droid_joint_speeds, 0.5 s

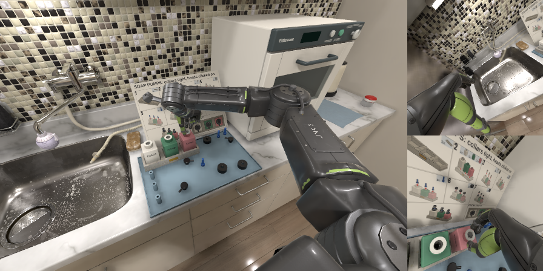R joints 92 36 -92 90 55 -94 99, 582 -218 988, 1 2 -100, 71 -71 -1, 27, tips 15 26 124, 24 68 126, 6 68 125, -10 40 64, -21 39 57. L joints 11 107 31 101 106 -91 20, 364 422 1268, 0 0 -100, -100 0 0, 96, tips 15 12 123, 21 -106 124, 4 -106 125, -13 -107 122, -28 -104 102. Torso joints 423. Base. Head -28 41. Camera 97 -38 1400, 66 -36 -66, -47 -88 0

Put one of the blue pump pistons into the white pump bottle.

[-0.03, 0.40, 0.02, 0.63, -0.04, 0.14, -0.20, 0.80, 0.000, 0.008, -0.001, 0.000, -0.006, -0.002, 0.000, -0.005, -0.003, 0.000, 0.000, 0.003, 0.000, 0.000, 0.000, 0.00, -0.02, -0.01, 0.02, -0.02, 0.00, 0.01, 0.00, 0.000, 0.000, 0.000, 0.000, 0.000, 0.000, 0.000, 0.000, 0.000, 0.000, 0.000, 0.000, 0.000, 0.000, 0.000, 0.006, 0.000, 0.000, 0.000, 0.00, 0.00]
